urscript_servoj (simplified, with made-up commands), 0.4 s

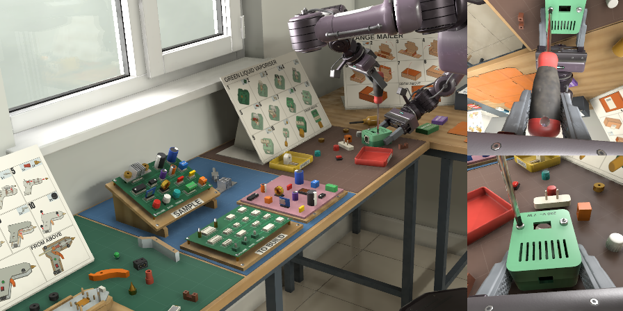R joints 61 46 -120 84 13 25 -125, 454 -67 758, 21 87 -45, 97 -23 0, 66. L joints 78 34 -86 97 -60 19 46, 438 -35 953, -21 -62 -76, 95 -32 0, 32. Torso joints 743. Base. Camera -827 1508 1478, 75 -56 -36, -62 -78 -6
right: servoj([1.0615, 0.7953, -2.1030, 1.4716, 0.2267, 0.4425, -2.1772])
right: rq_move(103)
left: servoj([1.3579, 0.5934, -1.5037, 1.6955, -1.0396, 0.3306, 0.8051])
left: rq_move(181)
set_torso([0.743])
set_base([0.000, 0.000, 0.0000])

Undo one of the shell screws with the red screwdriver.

right: servoj([1.0712, 0.8031, -2.1050, 1.4832, 0.2220, 0.4441, -2.1757])
right: rq_move(126)
left: servoj([1.6112, 0.3280, -1.6771, 1.6690, -1.2648, 0.1599, 1.0358])
left: rq_move(189)
set_torso([0.740])
set_base([0.000, 0.000, 0.0001])
